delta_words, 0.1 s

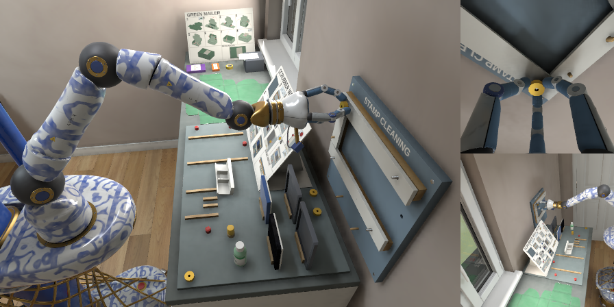R 255 406 604, 100 0 8, -7 16 98, 24, tips 0 -21 147, 17 9 147, -17 10 147. Base. Camera 801, -3 67 74, 100 4 0

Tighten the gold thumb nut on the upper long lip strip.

R right 1 up 1 tipaway 26 tipleft 2 close 14t500510496i489495494m510494494 B500500500
